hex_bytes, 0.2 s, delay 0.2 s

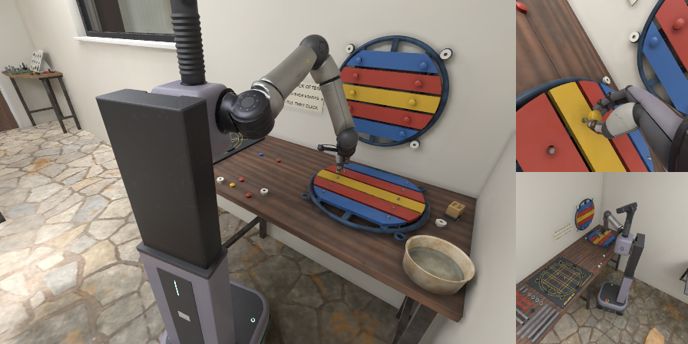R 324 511 875, 0 100 0, 40 0 92, 15, tips 13 25 104, 20 52 106, 5 53 105, -8 35 47. Base. Camera 594, 0 51 86, 100 0 0

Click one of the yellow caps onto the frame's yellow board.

80080080080280280FFF37F98157EF8027FD7F48017F47F6800800800800800800
